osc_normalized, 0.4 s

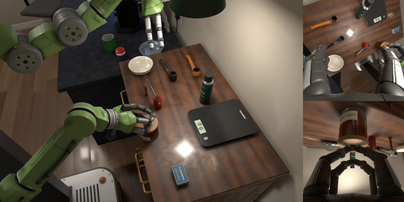R 489 -11 103, 74 24 -62, -34 94 -3, 13, tips 18 -15 146, 18 14 145, -18 6 143, -18 -6 143. L 609 228 249, 11 -30 -95, -42 -88 23, 126, tips 18 74 147, 18 -74 147, -18 -74 147, -18 74 147. Camera 439 -445 722, 10 63 -77, 96 -25 -8

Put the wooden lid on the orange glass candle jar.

[-0.004, -0.002, 0.033, 0.000, 0.000, 0.000, 1.00, 0.000, -0.019, 0.014, 0.000, 0.024, 0.016, 0.000, 0.022, 0.015, 0.000, -0.022, 0.015, -0.003, -0.004, 0.002, 0.000, 0.000, 0.000, -1.00, 0.000, 0.000, 0.000, 0.000, 0.000, 0.000, 0.000, 0.000, 0.000, 0.000, 0.000, 0.000]
